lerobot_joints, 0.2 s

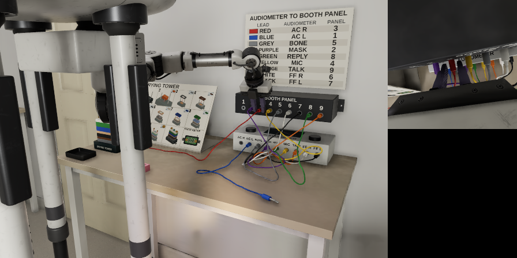R joints -31 102 86 98 -78 -82 -70, 828 -173 192, 45 0 -89, 1 -100 1, 23. Torso joints 664. Base. Camera -361 -603 438, 82 51 -26, 52 -85 -1
{"j1.pos": -30.6, "j2.pos": 102.2, "j3.pos": 86.5, "j4.pos": 98.0, "j5.pos": -77.6, "j6.pos": -81.6, "j7.pos": -69.8, "grip.pos": 21, "t1.pos": 664.2, "forward.pos": 0.0, "left.pos": 0.0, "turn_left.pos": 0.0}

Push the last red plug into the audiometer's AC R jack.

{"j1.pos": -30.7, "j2.pos": 102.4, "j3.pos": 86.2, "j4.pos": 98.1, "j5.pos": -77.7, "j6.pos": -81.8, "j7.pos": -69.9, "grip.pos": 21, "t1.pos": 664.2, "forward.pos": -0.1, "left.pos": 0.0, "turn_left.pos": 0.0}
